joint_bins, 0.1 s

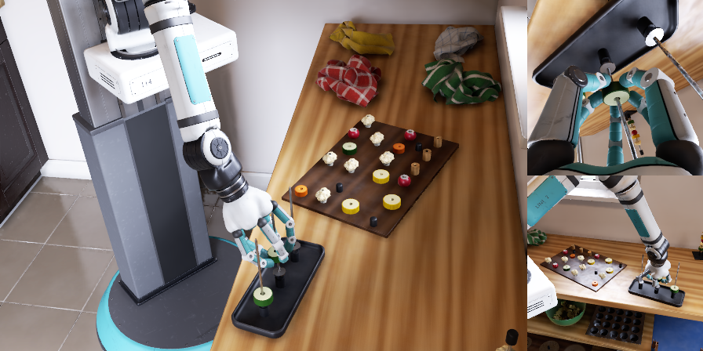R joints 15 44 106 65 21 -104, 655 -73 919, 40 23 -88, 77 44 47, 34, tips 0 -23 146, 22 -7 146, 14 21 147, -14 21 147, -23 -7 146. Torso joints 780. Base. Camera 1431 -606 1797, -67 45 -59, 61 79 -8

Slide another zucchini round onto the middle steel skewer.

128 132 126 134 127 122 30 128 128 128 128 128 128 128 128 128 128 128 128 128 128 128 128 128 128 128
